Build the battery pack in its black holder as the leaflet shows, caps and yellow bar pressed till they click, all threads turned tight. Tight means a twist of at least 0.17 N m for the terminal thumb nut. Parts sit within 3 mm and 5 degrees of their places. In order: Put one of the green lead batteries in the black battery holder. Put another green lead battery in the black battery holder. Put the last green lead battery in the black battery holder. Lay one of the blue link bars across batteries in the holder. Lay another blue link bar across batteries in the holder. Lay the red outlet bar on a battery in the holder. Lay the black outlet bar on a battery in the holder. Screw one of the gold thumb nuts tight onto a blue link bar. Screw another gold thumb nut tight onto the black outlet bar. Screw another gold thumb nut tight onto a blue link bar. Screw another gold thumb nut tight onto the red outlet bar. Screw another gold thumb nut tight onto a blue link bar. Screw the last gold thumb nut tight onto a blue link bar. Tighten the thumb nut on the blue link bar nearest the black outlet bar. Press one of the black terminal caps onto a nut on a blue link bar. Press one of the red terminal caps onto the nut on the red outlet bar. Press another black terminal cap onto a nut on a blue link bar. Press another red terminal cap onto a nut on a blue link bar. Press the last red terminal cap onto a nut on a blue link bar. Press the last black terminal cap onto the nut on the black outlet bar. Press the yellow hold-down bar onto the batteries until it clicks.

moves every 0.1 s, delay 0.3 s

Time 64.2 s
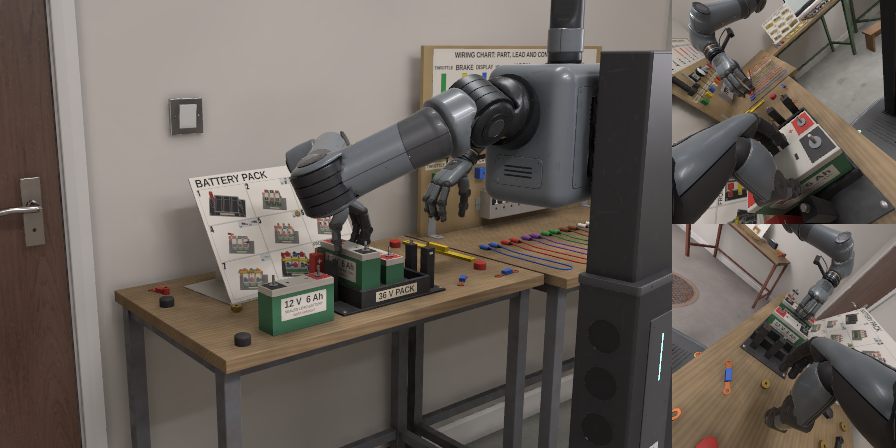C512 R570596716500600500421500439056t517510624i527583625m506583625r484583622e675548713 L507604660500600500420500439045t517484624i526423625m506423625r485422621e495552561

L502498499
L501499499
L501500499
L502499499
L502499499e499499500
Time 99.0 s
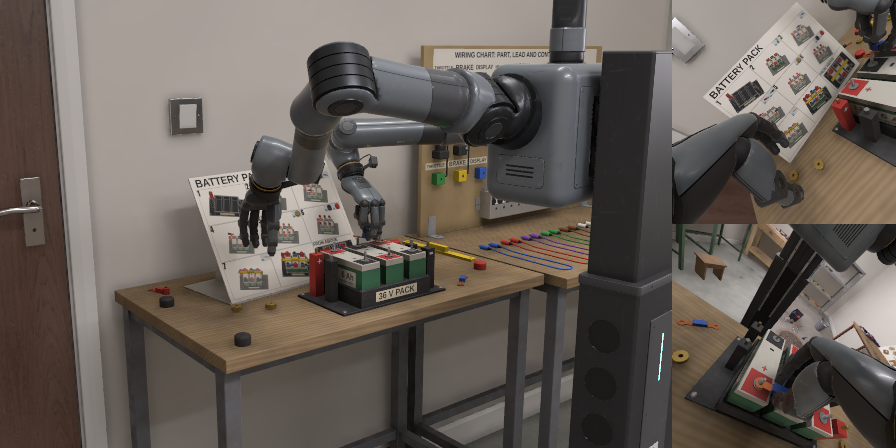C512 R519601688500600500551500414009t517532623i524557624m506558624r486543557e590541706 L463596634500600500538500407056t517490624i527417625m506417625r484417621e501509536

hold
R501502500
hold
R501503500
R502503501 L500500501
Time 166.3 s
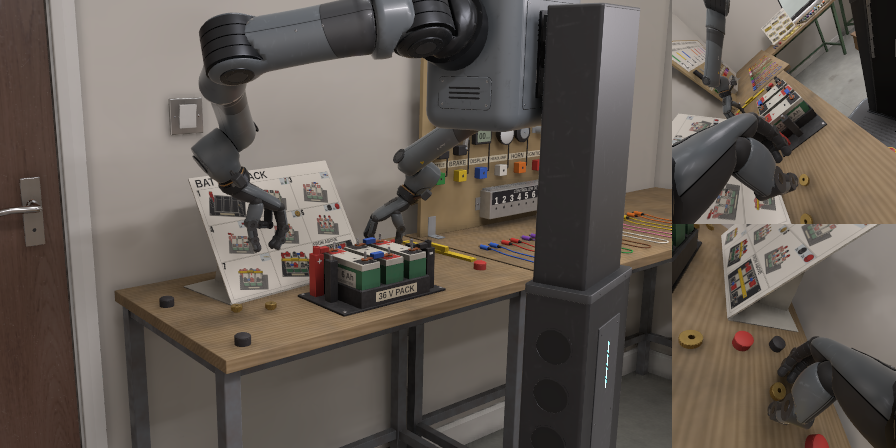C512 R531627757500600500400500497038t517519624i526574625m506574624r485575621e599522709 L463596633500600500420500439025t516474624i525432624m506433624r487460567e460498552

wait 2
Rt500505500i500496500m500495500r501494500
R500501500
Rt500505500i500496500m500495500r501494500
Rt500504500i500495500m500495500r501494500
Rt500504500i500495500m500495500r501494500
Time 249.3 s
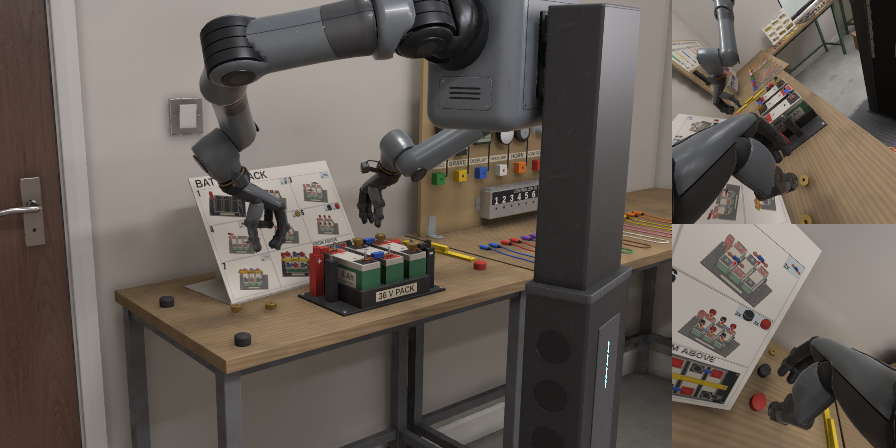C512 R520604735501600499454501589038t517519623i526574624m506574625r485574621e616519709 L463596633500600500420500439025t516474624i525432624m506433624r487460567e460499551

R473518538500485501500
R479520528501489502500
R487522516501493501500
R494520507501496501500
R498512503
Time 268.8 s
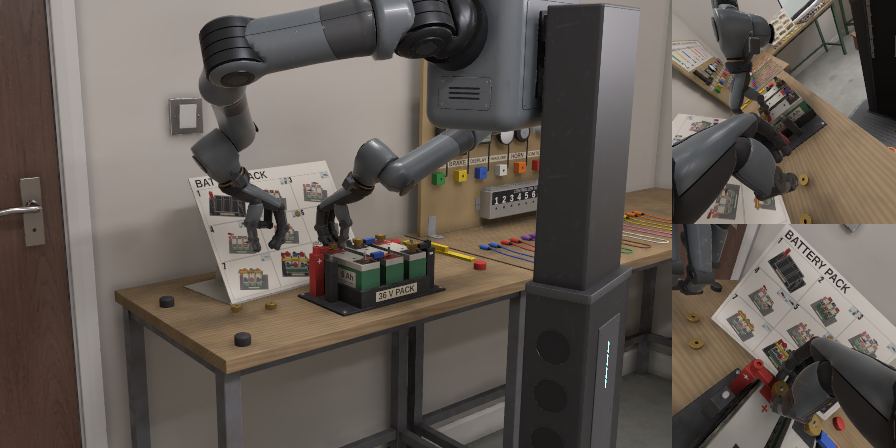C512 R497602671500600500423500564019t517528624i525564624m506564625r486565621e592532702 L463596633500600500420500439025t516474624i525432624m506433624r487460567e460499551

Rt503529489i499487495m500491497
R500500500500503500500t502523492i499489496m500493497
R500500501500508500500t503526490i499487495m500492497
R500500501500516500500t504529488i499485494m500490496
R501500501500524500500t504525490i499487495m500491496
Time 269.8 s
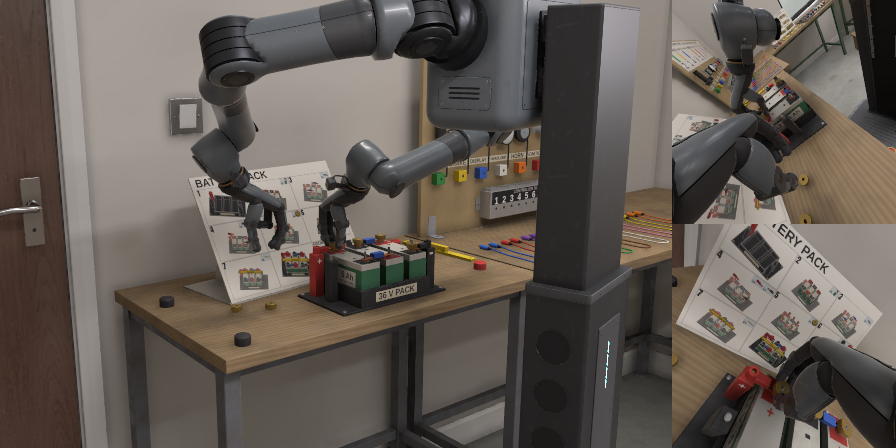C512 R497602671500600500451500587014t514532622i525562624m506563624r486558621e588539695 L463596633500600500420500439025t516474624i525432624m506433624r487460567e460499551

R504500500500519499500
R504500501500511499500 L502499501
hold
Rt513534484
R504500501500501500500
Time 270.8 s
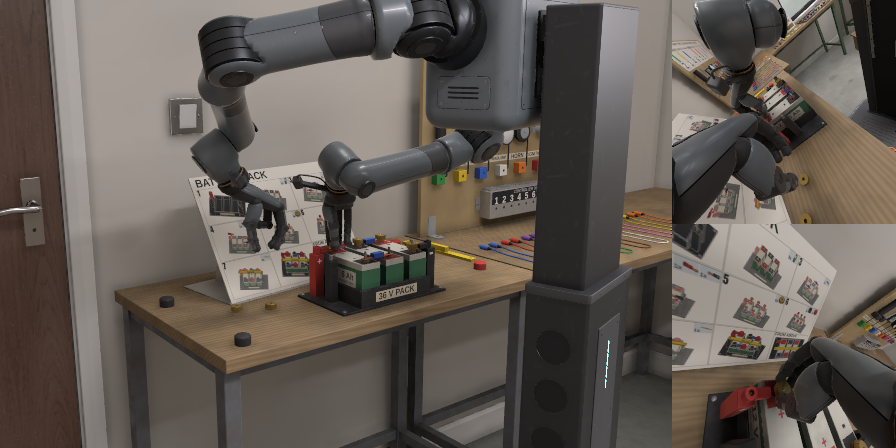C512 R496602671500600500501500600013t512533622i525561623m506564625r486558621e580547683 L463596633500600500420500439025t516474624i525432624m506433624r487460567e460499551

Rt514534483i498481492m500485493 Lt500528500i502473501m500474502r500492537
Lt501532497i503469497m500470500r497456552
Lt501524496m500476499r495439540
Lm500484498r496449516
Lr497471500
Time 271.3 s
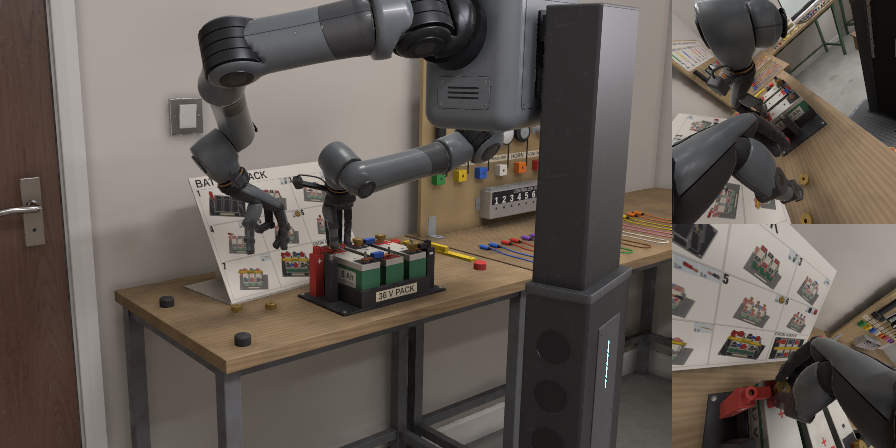C512 R497602671500600500501500600013t515533622i525561624m506564625r486558621e580547683 L463596633500600500420500439066t516494625i527410627m506414627r487458594e460499551

Lr499487498
hold
hold
hold
hold
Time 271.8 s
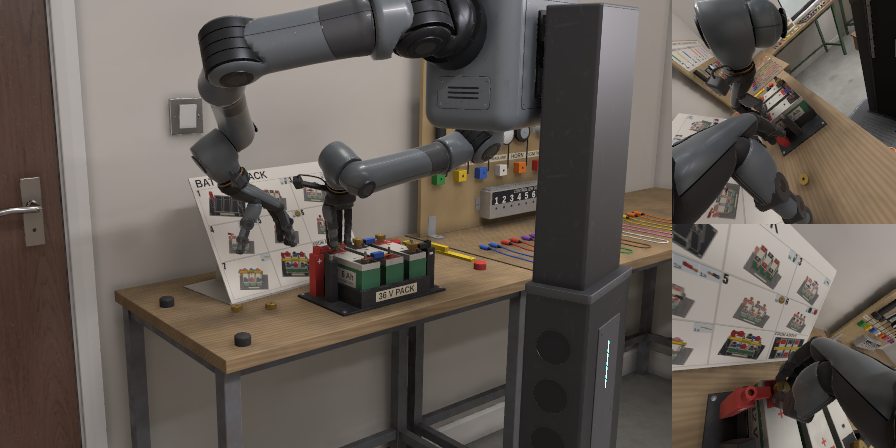C512 R497602671500600500501500600013t516533622i525561624m506563624r486558621e580547683 L463596633500600500420500439096t517512622i529394624m506393625r482394622e460499551

R501499500500500500500
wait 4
R501500500500500500500
hold
hold
hold
R502500501500501500500t508522492i499489496m500491496 L501509505500487500500t500489502i500504501m500504500r500504500
R504500501t501504499i500498499m500498499 L502517509500474500500t500483502i499509501m500510500r501510500
Rt500499500i500501500m500501500r500501500 L502520509500468500500t500483502i499511501m500511500r501511500e500497498
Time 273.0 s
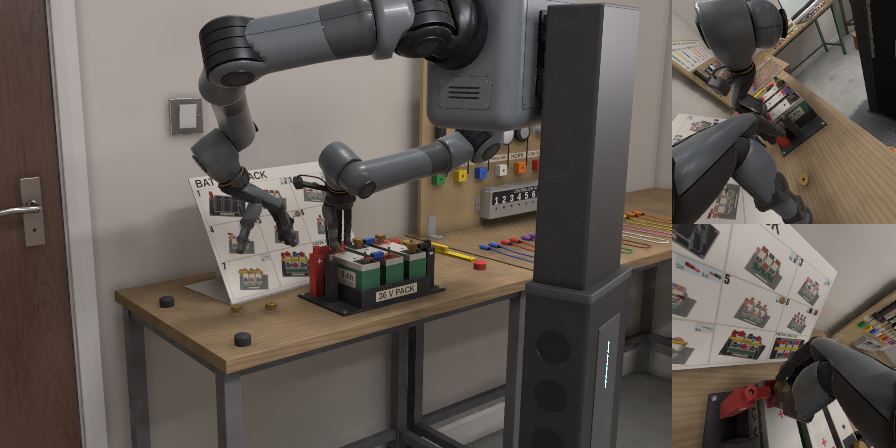C512 R496602671500600500500500600013t516533622i525561624m506563624r486558621e580546683 L463596633500600500420500439096t517512622i529394624m506393625r482393621e460499551

Rt500499500i500501500m500501500r500502500 L501518509500467501500t500487500i499512500m500511500r501510499e498489505
Rt501499500i500502500m500502500r500503500 L502512507500474501500t500488500i499511500m500511500r501510500e497486509
Rt501499500i500501500m500503500r500503500 L502507505501483501500t500486500i499511500m500512500r501511500e498489508
Rt501492500i501507500m500507500r499510500 L501506504501486500500t500491500i499511500m500512500r501512500
Rt501485500i501515500m500512500r499514500 L502506503501487500500i499511500m500512500r501511500
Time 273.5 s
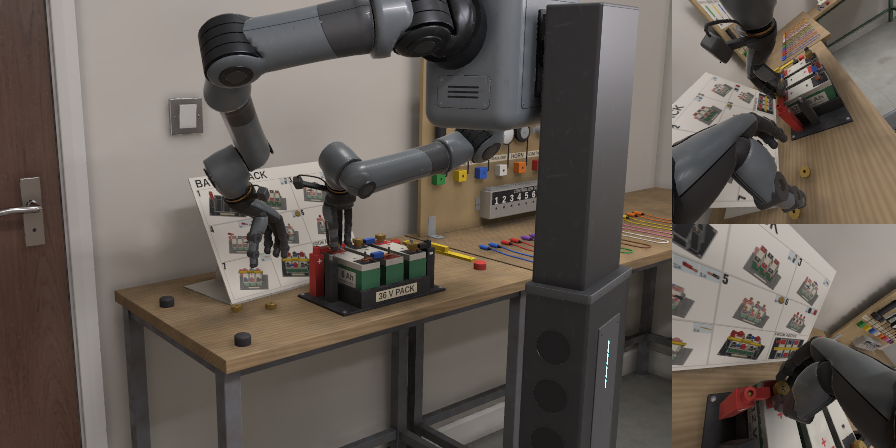C512 R497602671500600500501500600018t515530623i525564624m506565625r486559621e580546683 L462604637500600499454499411072t517494624i528407625m506405625r483405621e460498552

Ri501513500m500509500r499514500 L502507502501486500500t500498500i500505500m500507500r501510500
Rt500493500i501506500 L500509504501480500500i500505500m500506500r500505500e515546470
L499513506501473501500i500502500m500501500r500504500e523555472
R500499501t500501501 L500515507501469501500t500492499i500506499m500503499e531561476
R500499501 L498518507501466501500t500498500i500502500e536560484
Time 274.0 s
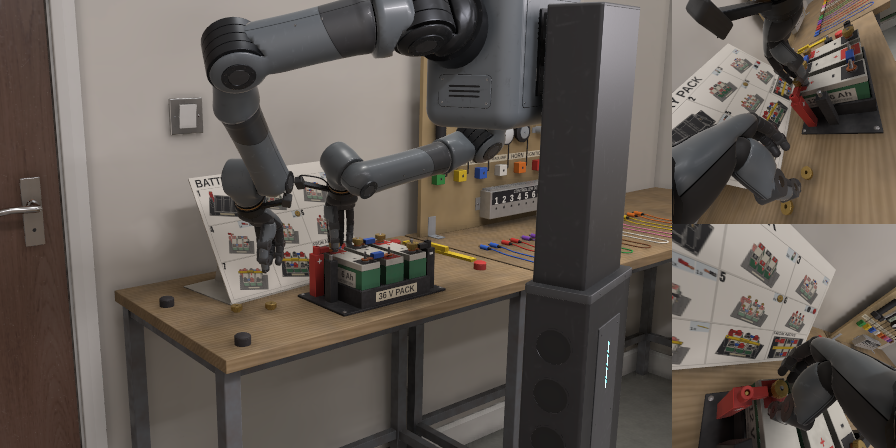C512 R497602671500600500501500600043t517517623i526577624m506576625r485574621e580546683 L464608640501600499481499402043t517482624i526423625m506423625r485422621e461502549

R501492501t500501500 L498521506501470501500t500492498i500506499m500504499
R501482501 L499523504501477501500t499503500i500499500m500500501
R509479510500495500500 L499518502500487501500i500498500
R523484523500488500500 L499509500500495501500
R534491534500481500500e549478538
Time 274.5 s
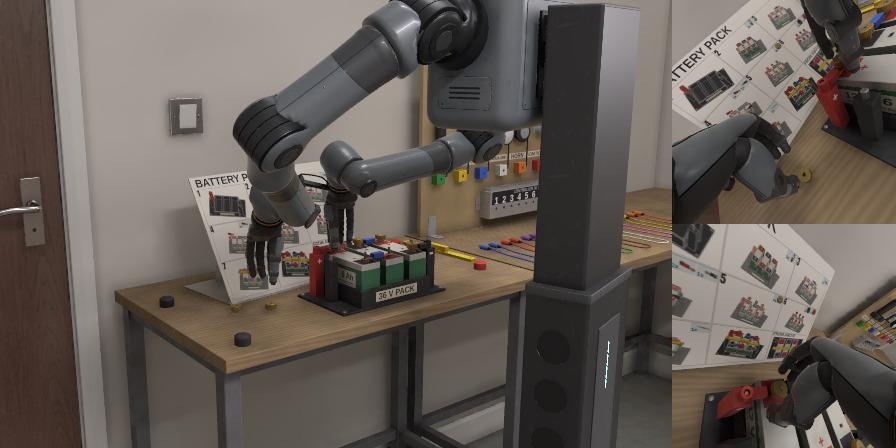C512 R498600671500600500501500600045t517516624i526578624m506577625r485577621e580547683 L464616644501600500535499406033t517477623i526428625m506427624r485426621e476531540

R539496540500476500500e559467541 L502500500t500501500
R541499542500473500500e564458536
R541499541500471500500e565449528
R539499539499472500500e559444519
R537500537499474500500e551444511
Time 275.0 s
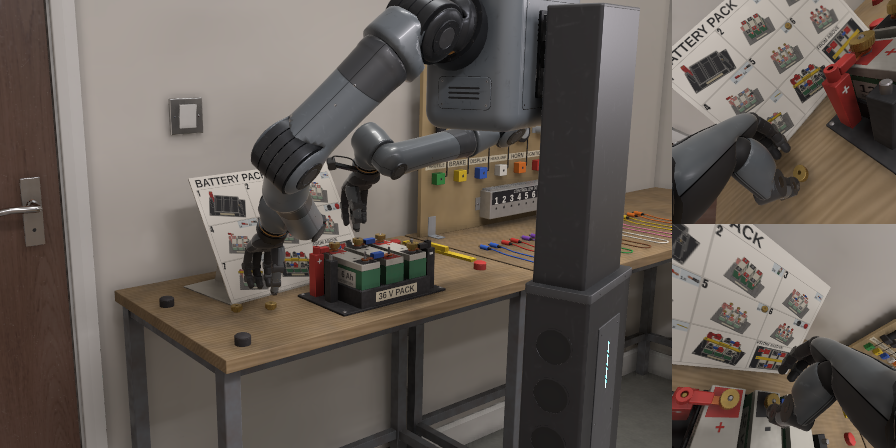C512 R511593685500600500474500597045t517516623i526578624m506577625r485577621e600537699 L464621644500600500546500411037t516480623i526426624m506426625r485426621e481538540

R534501534500478500500e538450505
R529502530500483500500e527459501
R524504524500488500500e518470499
R518506519500492500500
R511506511499495500500
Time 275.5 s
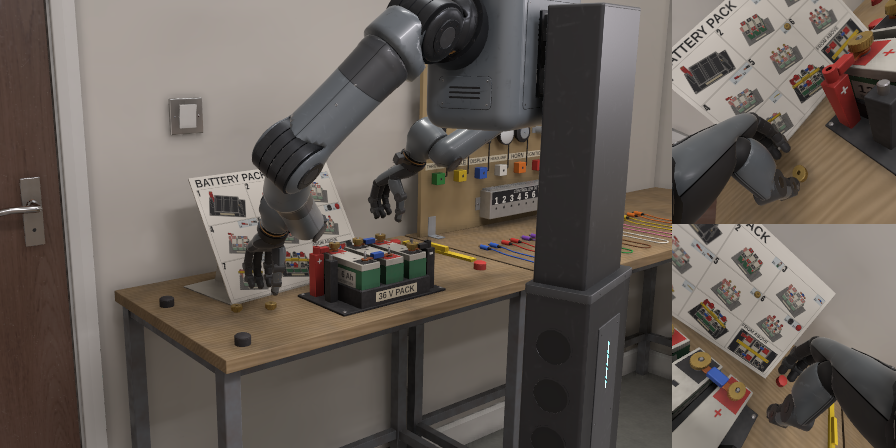C512 R531593706500600500431500572045t517516623i526578624m506577625r485577621e630508708 L464621644500600500546500411037t516480623i526426624m506426625r485426621e481538540

R505503505
hold
hold
L500501500
L500507499
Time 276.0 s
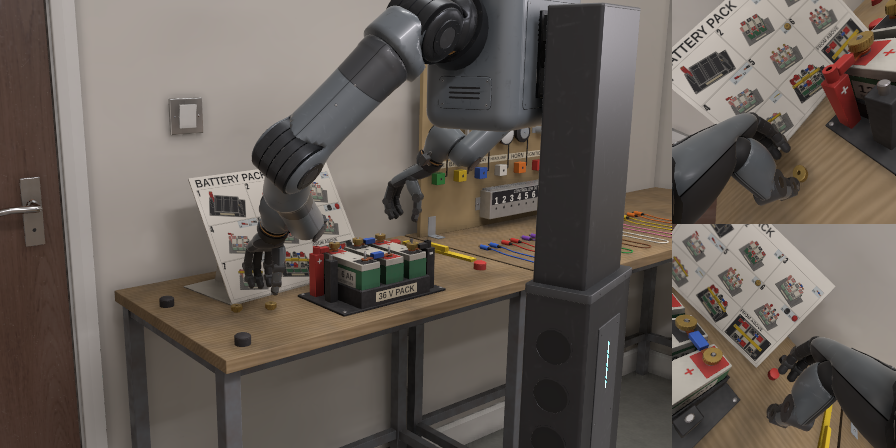C512 R540596714500600499421501561045t517516623i526578624m506577625r485577621e635499707 L464621644500600500546500411037t516480623i526426624m506426625r485426621e481538540

L501513498
L501517499
L500518499
L500516499
L500511500500499500500
L500505500
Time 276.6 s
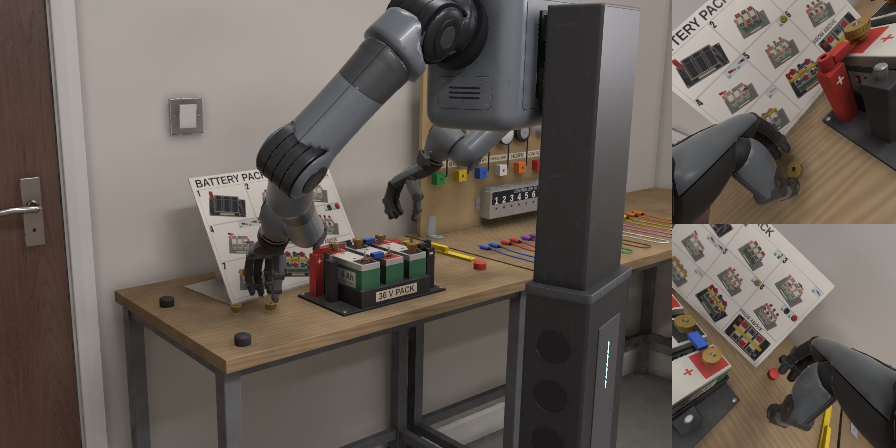C512 R540596714500600499421501561045t517516623i526578624m506577625r485577621e635499707 L464626644500600500546500411037t516480623i526426624m506426625r485426621e483540542

L500502500500500500500
Lm500500499
hold
Lt500498500i500502500m500504499r500503500
L500501499t501496500i500504500m500504500r500506500
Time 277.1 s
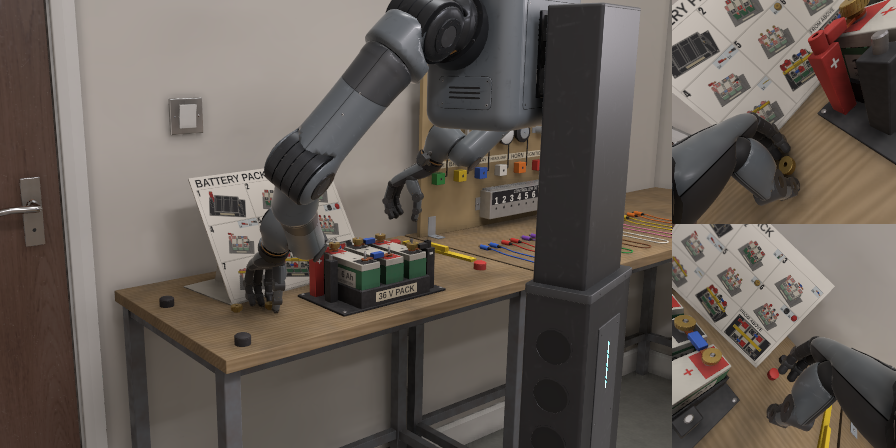C512 R540596714500600499421500561045t517516623i526578624m506577625r485577621e635499707 L464631644500600500546500411037t517480623i526426624m506426625r485426621e486542543

L500500499i500504500m500504500
Lt500496500i500504500m500504500r500506500
Lt500496500i500504500m500504500r500506500
Li500504500m500504500r501506500
Lt500496500i500504500m500504500r501506500
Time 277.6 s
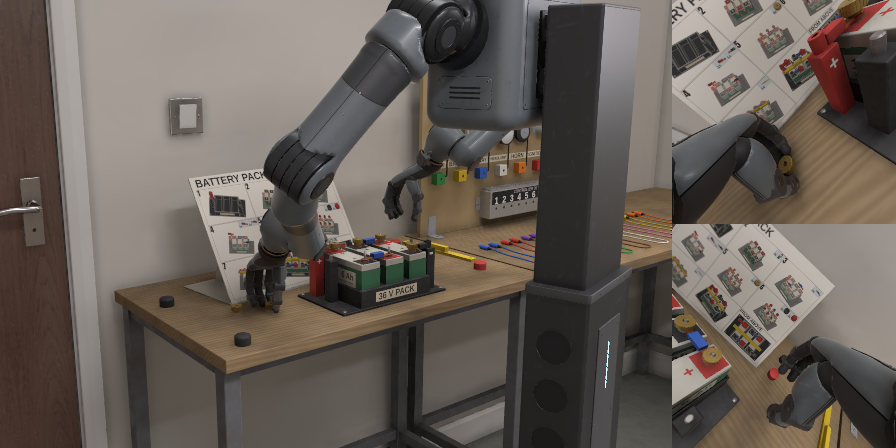C512 R540596714500600499421501561045t517516623i526578624m506577625r485577621e635499707 L464631643500600500546500411031t517477623i526430624m506430624r486432621e485542543

Lt500496500i500504500m500504500r501506500
Lt500496500i500504500m500504500r501506500
Lt500495500i500505500m500504500r501506500
Lt500495500i500505500m500504500r501506500
Lt500499500i500501500m500499500r500502500
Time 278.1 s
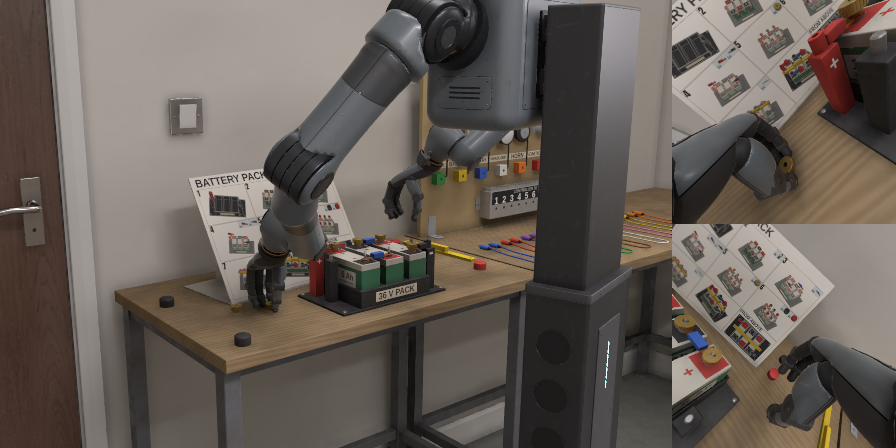C512 R540596714500600499421501561045t517516623i526578624m506577625r485577621e635499707 L464631643500600500546500411021t517474624i525436625m506437624r486441621e486542543

L499501500t501494499i500502499m500500499r500498499
Lt501489497i500505498m500502499
L500499500t501485496i499507498m500503499
L500489500t501487496
L500477501t501491498m500504499
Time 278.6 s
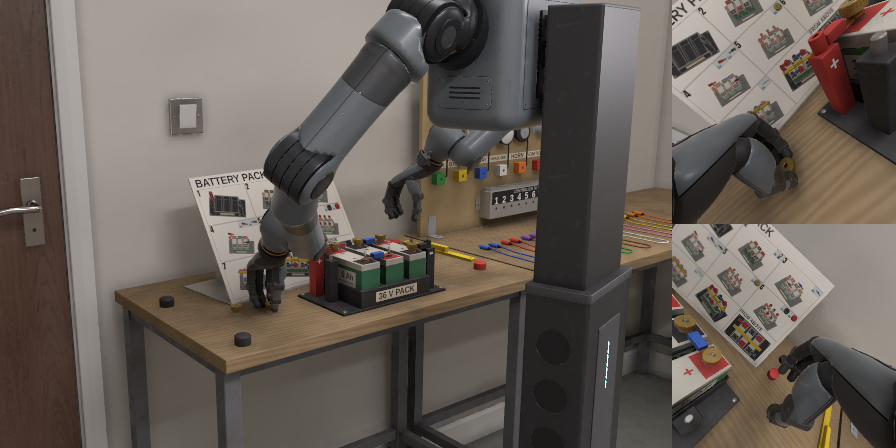C512 R540596714500600499421500561045t517516623i526578624m506577625r485577621e635499707 L464631643500600500546500411018t517472624i525438625m506438624r487445621e485542543

L503464501t502492498r500501500e486483491
L509455502
L519453504t502491498
L530455508t501489497
R500500500 L541463511t501488497i499508498
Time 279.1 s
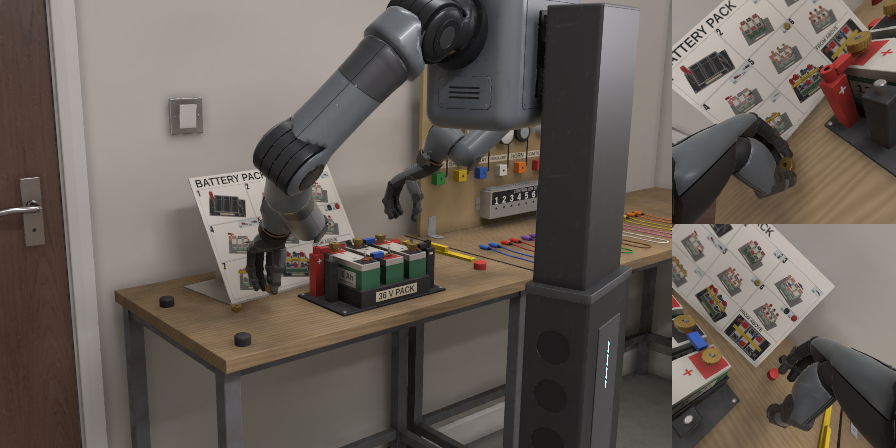C512 R540596714500600499421501561045t517516623i526578624m506577625r485577621e635499707 L465619644500600500546500411016t516470623i525438625m506439625r487444621e482538540

L549472513t502487496i499509497m500504498e502507509
L553481513e506512515
L554485514t502487497
L555487514
L554488514
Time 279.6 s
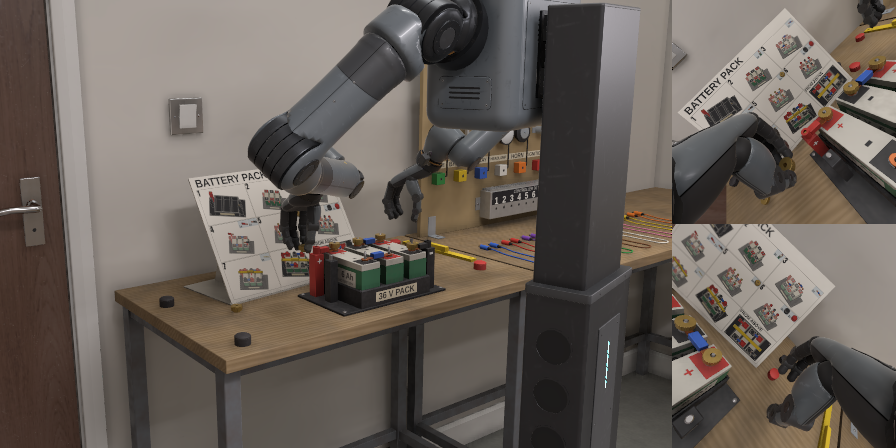C512 R540596714500600499421501561045t517516623i526578624m506577625r485577621e635499708 L485599649500600500546500411015t516470623i525439625m506439624r487445620e480536539

L552490513
L549492512e516515527
L543498511e515512525
L535504509
L522512505
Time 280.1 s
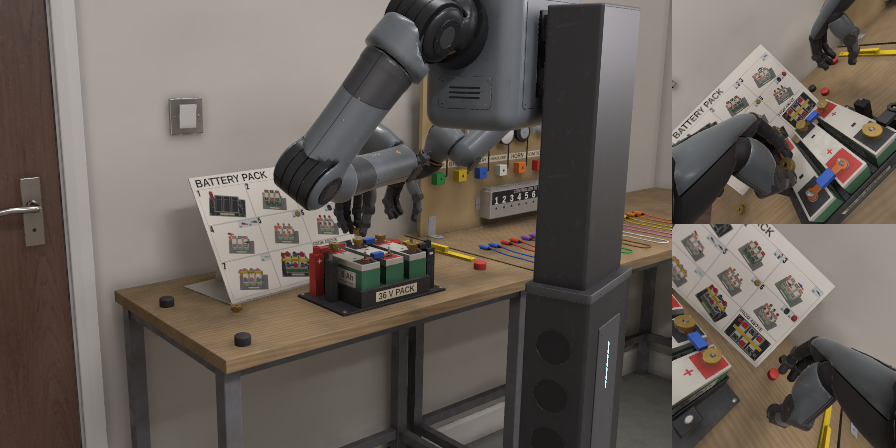C512 R540596714500600499421501561045t517516623i526578624m506577625r485577621e635499708 L515592657500600500546500411015t516470624i525439625m506439624r487445620e489546551

L509517502t502489497i499507498
L502512500t502490497i500506498m500503499
Lt502491498
L500500500
hold
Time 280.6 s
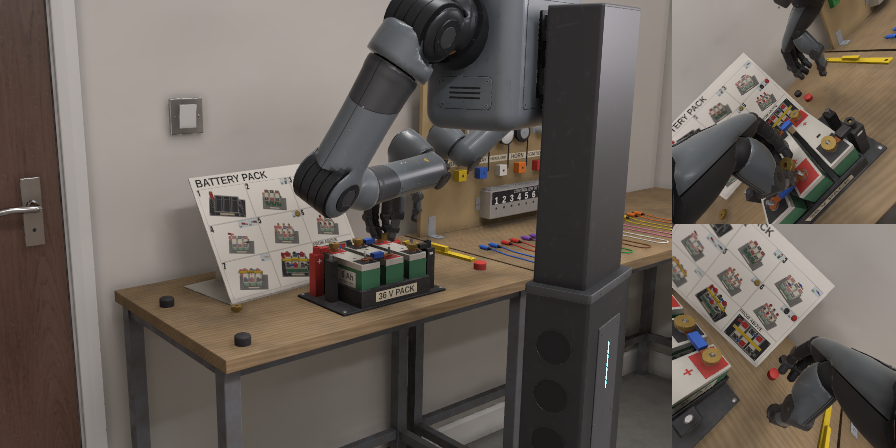C512 R540596714500600499421501561045t517516623i526578624m506577625r485577621e635499708 L528597660500600500546500411015t516471624i525439625m506439624r487445620e496551559

hold
L501501500
L502501499
L502501498
L502502499
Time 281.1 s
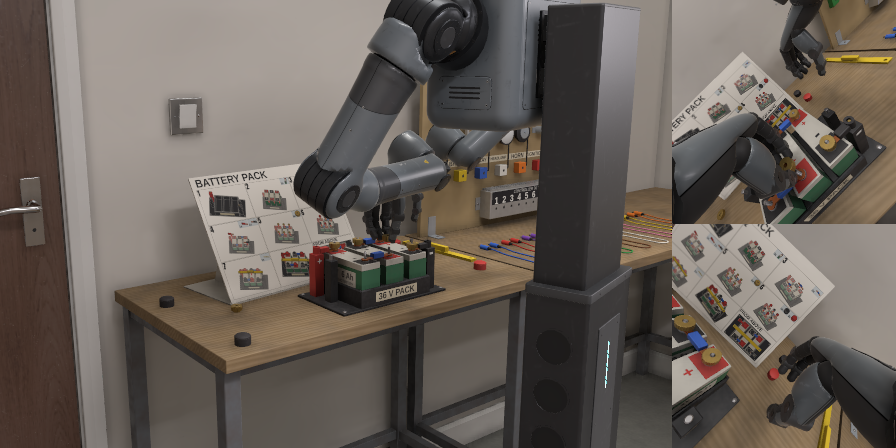C512 R540596714500600499421501561045t517516623i526578624m506577625r485577621e635499708 L528598660500600500546500411016t517471624i525439625m506439624r487445620e496551559

L502503499
L501504500
L500505500
L500505500
L500505500
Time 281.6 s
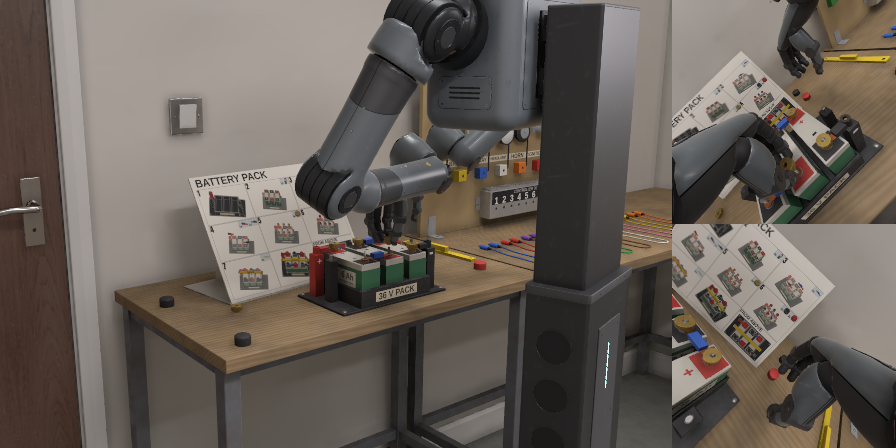C512 R540596714500600499421501561045t517516623i526578624m506577625r485577621e635499708 L529599660500600500546500411016t517471624i525439625m506439624r487445620e497552559

L500505500
L500506500
L500505500
L500505500
L500505500
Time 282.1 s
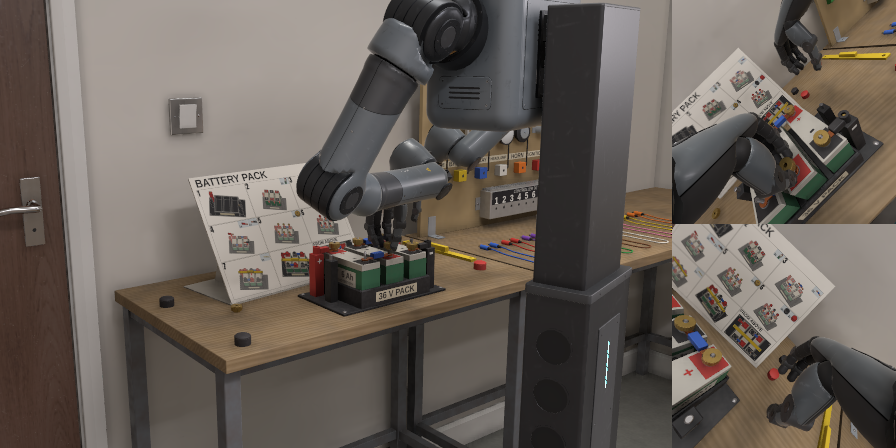C512 R540596714500600499421501561045t517516623i526578624m506577625r485577621e635499708 L529602660500600500546500411016t517471624i525439625m506439624r487445620e497552559

hold
L500500500t501489497
Lt502488497
hold
hold
hold
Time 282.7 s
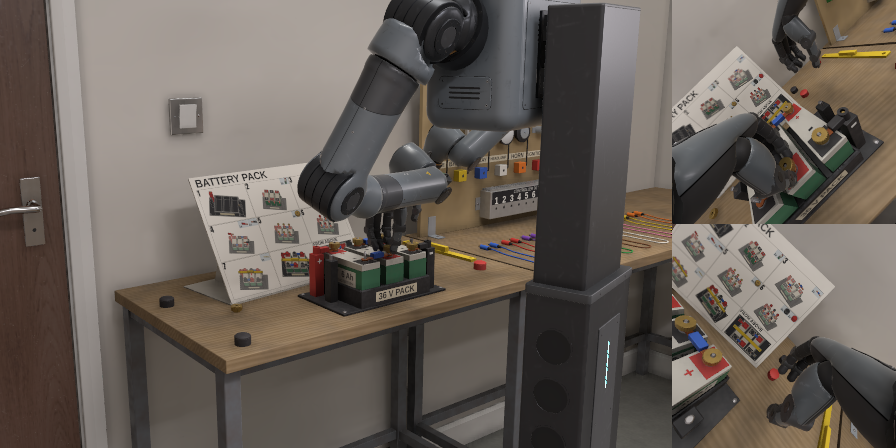C512 R540596714500600500421500561045t517516623i526578624m506577625r485577621e635499708 L529603660500600500546500411015t516471624i525439625m506439624r487445620e498552558

hold
L501501500t501492498i500505499m500502499
Lt500498500i500501500m500501500
Lt500501500i500499500m500499500r500499500
L499500499t500501500i500499500m500499500r500498500
L493501496t500502500i500498500m500498500r500497500
L487503491t500502500i500498500m500497500r500497500
L492503482t500506499i501494499m500493500r499492500
L504501478t501507500i501491499m500491500r499487500
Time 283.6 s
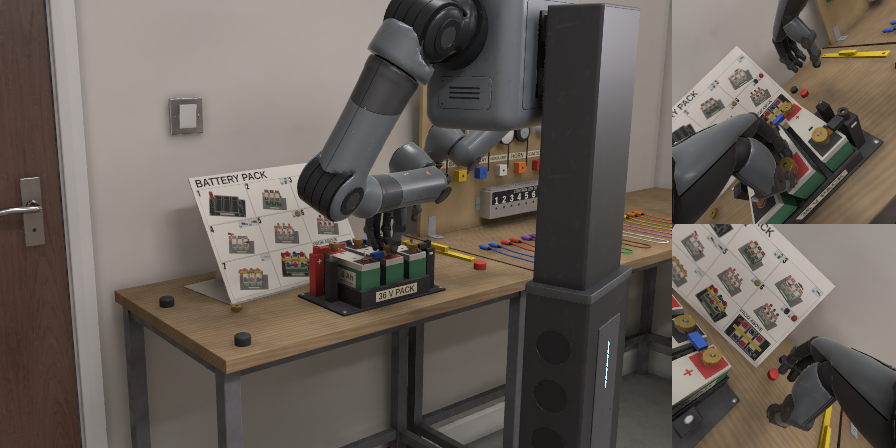C512 R540596714500600499421501561045t517516623i526578624m506577625r485577621e635499708 L529603660500600500546500411019t516472624i525437625m506438624r487444620e498552558

L518501490i501494499r499487500
L529500506t500502500i500500499m500496500r499491500
L536500515i499506499e517509524
L532500519i499509499e515507526
L511500526i500505500m500510499e507502525
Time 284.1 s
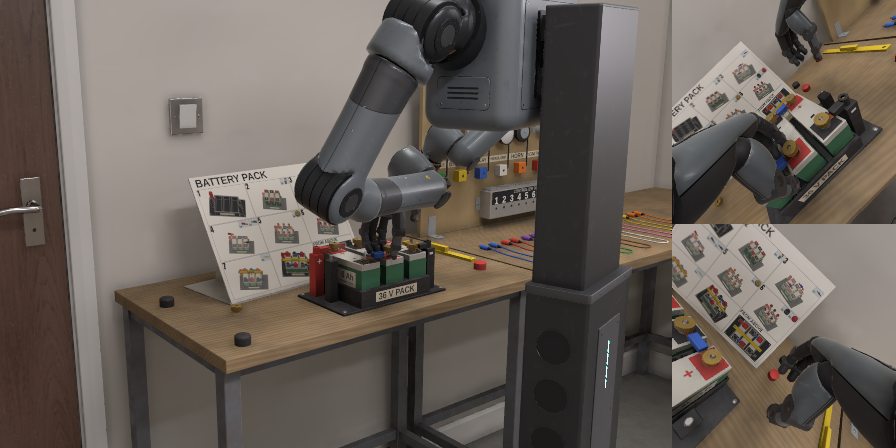C512 R539596714501600500421501561045t517516623i526578624m506577625r485577621e635499708 L529604654500600500547500412042t517480624i527417625m506426625r485429621e497552552

L485499529m500505499r500505500e496496521
L471499515e488493505
L470499497m500499500r500501500e485494489
L475500485m500499500e486495481
L478500479e488495477
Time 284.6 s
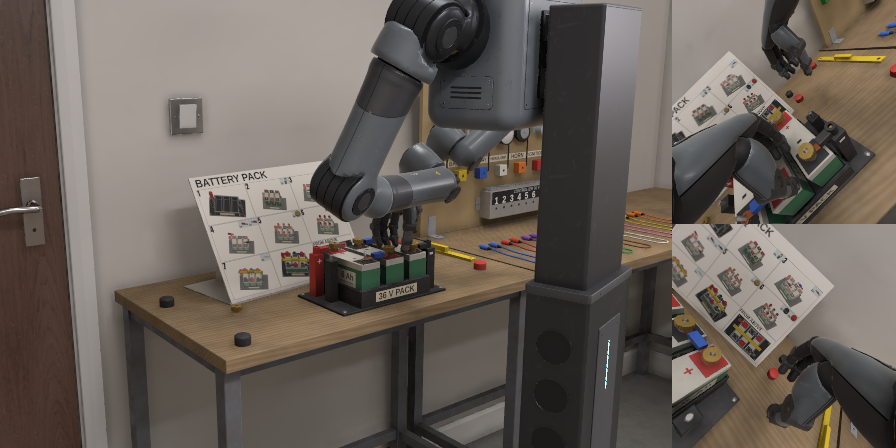C512 R540596714500600499421500561045t517516623i526578624m506577625r485577621e635499707 L532604666500600500546500411035t517479623i526427624m506428624r485427621e502554565

L489501470t493495499e493496472
R497500499 L509501467t495494499e501499473
L523500484t499498500
L531500506
R503500501 L538500517t501501500m500501500
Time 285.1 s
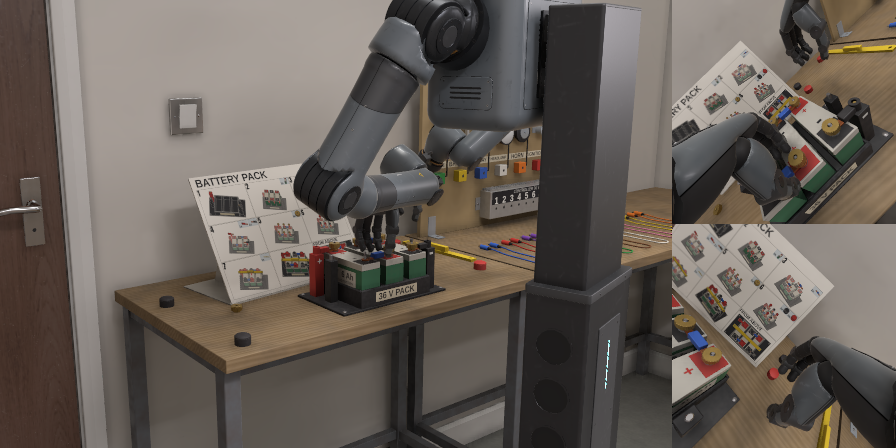C512 R540596714500600499421501561045t517516623i526578624m506577625r485577621e635499707 L525604655500600500546500411036t517480623i526427624m506427624r485427621e496551554

R504500501 L534500520i499511499
R504499500 L511500526m500509499e506502527
L485499529i500501500e494496523
L470499515i500499500m500501500e488493506
R497500500 L469500497e485493489
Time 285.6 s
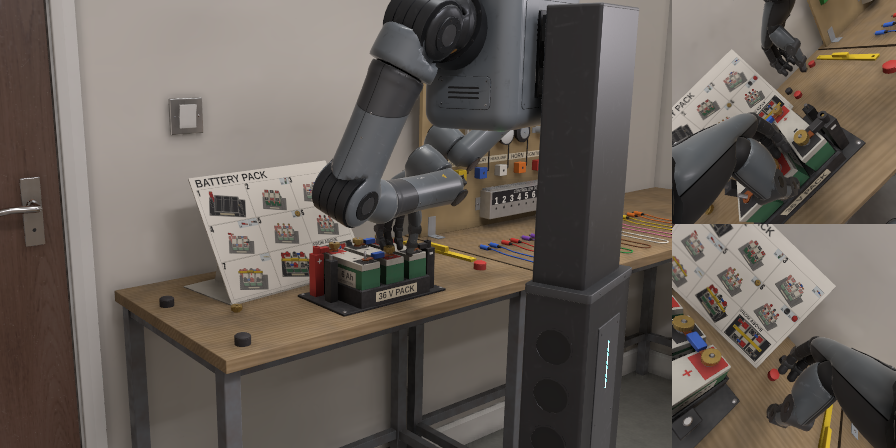C512 R540596714500600499421501561045t517516623i526578624m506577625r485577621e635499708 L537604661500600500546500411036t517480623i526428624m506426625r485423621e504555559

L475500486m500499500e486494481
L478501479t494498500e488495477
R498500498 L490501470t490494500e493497472
L509501467500500500500t494492499e501500473
L523501484t499498500
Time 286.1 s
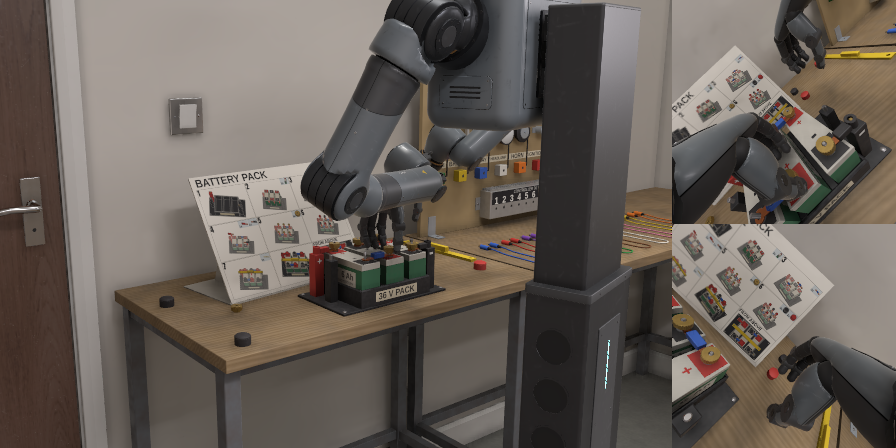C512 R541596715500600499421500561045t517516623i526578624m506577625r485577621e636499707 L526604663501600500546499411043t524487624i526428624m506427625r485427621e499553560

L530500506t501500500
R503500502 L538500517
L533500520i499511500
R504499500 L511500526m500509499
L486499529i500501500e494495523
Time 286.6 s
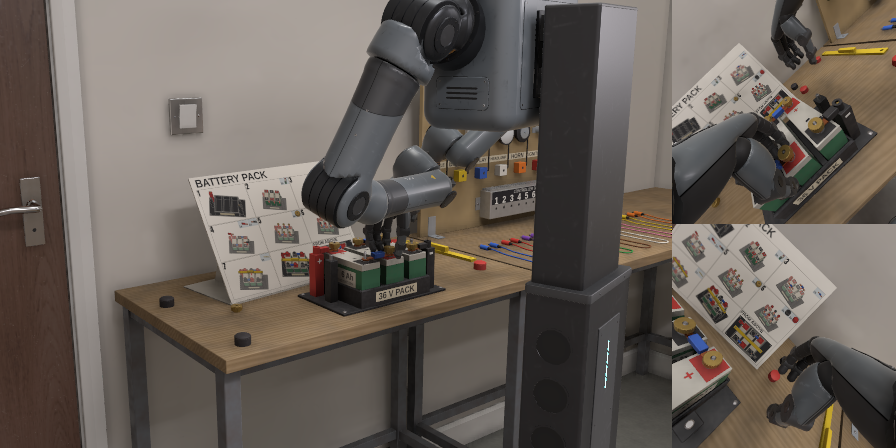C512 R538596714501600499421501561045t517516623i526578624m506577625r485577621e635499708 L531604656499600500548500412041t516479623i526421625m506422625r485427621e500554553

L471499515i500499500m500501500
R497500500 L469500497
R498500499 L474500486m500499500
L477500482
R498499498 L481501487t493495500
